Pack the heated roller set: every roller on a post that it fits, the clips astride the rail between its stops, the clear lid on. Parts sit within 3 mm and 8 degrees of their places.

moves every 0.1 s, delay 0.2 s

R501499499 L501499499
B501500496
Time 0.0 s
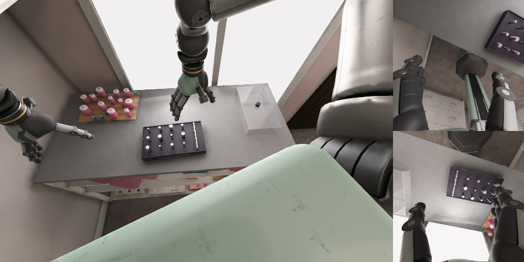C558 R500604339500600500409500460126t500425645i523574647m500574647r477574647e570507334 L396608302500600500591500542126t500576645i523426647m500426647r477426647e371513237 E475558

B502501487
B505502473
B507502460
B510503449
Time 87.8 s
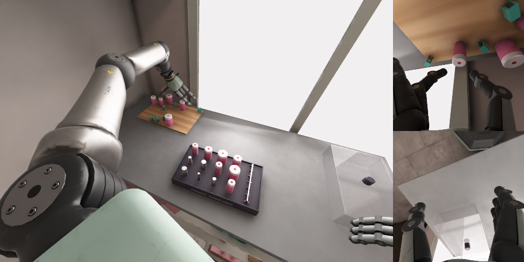C544 R615609261500600499424500565126t500425645i523574647m500574647r477574647e628516192 L479621447530591527430502571043t500531645i523397629m500470646r477399631e445544353 E540544

L500511498t500495500m500505500
L500506498
hold
L500499498t500495500m500504500
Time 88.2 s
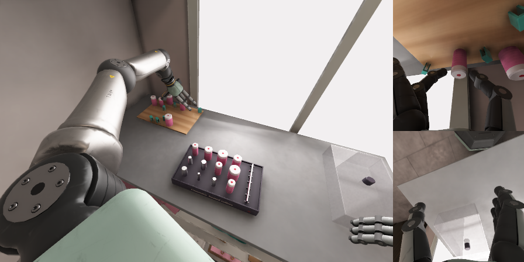C544 R615609261500600499424500565126t500425645i523574647m500574647r477574647e628516192 L479628447530592527430502571039t500529645i523397629m500472646r477400631e444548353 E540544

Lt500495500m500504500
Lm500504500
Lt500495500m500504500
Lt500496499m500507498r500498498
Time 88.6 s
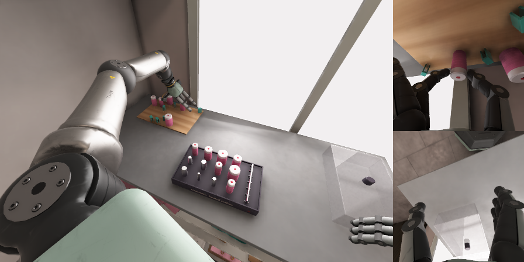C544 R615609261500600499424500565126t500425645i523574647m500574647r477574647e628516192 L479628447530591527430502571030t500525645i523397629m500476646r477400631e444548353 E540544

Lt500489496i500503503m500519493r500501500
Lt500482493i500506505m500529487r500504503
Lt500480492i500508506m500531486r500506505
L499498498t500479492i500507505m500531486r500505504
Li500506505r500503502
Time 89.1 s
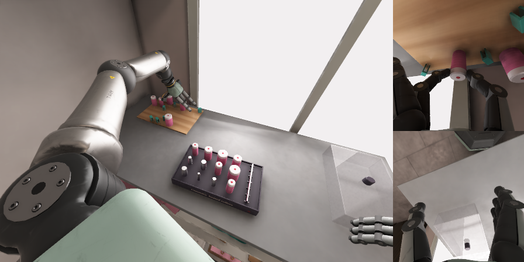C544 R615609261500600499424500565126t500425645i523574647m500574647r477574647e628516192 L479628447530591527430502571026t500522645i523400631m500479646r477404634e444548353 E540544

Li500507504r500503502
Li500507504
Li500504503r500503502
L500494497
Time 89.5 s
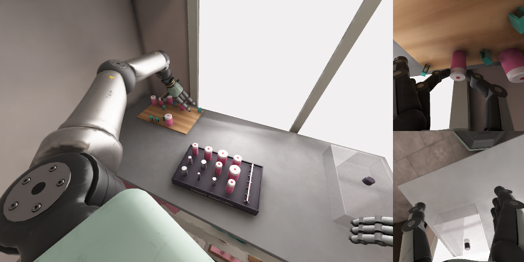C544 R615609261500600499424500565126t500425645i523574647m500574647r477574647e628516192 L478628447530591527430502571025t500522645i523408638m500479646r477410639e444548353 E540544

L500486495
L502480484500504500500
L504481467500510500500
L505483456500516500500
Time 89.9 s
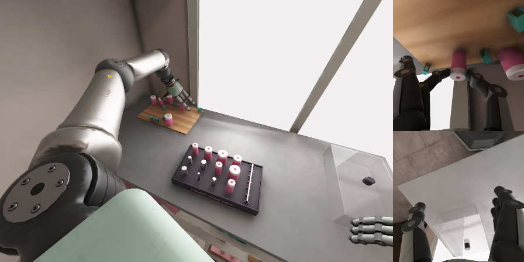C544 R615609261500600499424500565126t500425645i523574647m500574647r477574647e628516191 L478625446530591527430502571025t500522645i523411640m500479646r477412641e440545352 E540544

L505486455500518500500
L506489458500519500500
L506490459500519500500
L506490461499519500500
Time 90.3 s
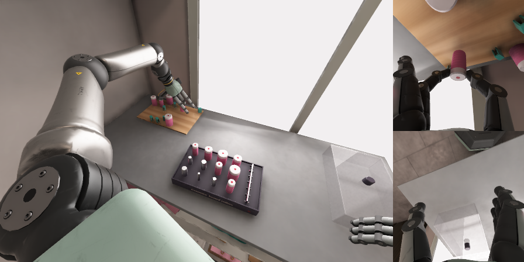C543 R615609261500600499424500565126t500425645i523574647m500574647r477574647e629516192 L481619428535591520448501586025t500522645i523411640m500479646r477412641e423543346 E540544

L506490461499519500500
L505490463499519500500e488496493
L505491463500519500500
L505491464500519500500
